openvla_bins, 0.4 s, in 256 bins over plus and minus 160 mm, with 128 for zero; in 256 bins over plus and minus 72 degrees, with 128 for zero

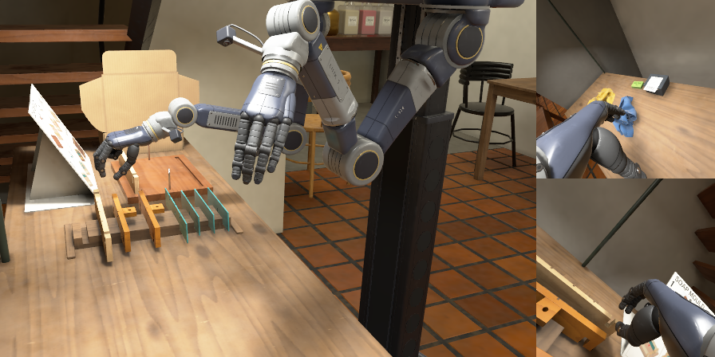R -395 -14 1326, -44 87 24, -82 -28 -50, 20, tips 15 29 124, 23 64 125, 6 65 126, -10 40 66, -21 39 59. L -30 -28 833, -17 91 37, 18 -35 92, 96, tips 15 12 123, 21 -106 124, 4 -106 125, -13 -107 122, -28 -104 102. Base. Camera 1328, 3 -94 -34

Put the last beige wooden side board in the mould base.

133 155 60 133 141 97 54 128 128 128 128 128 128 128 128 128 128 128 128 128 128 128 128 128 128 128 128 128 255 128 128 128 128 128 128 128 128 128 128 128 128 128 128 128 128 128 128
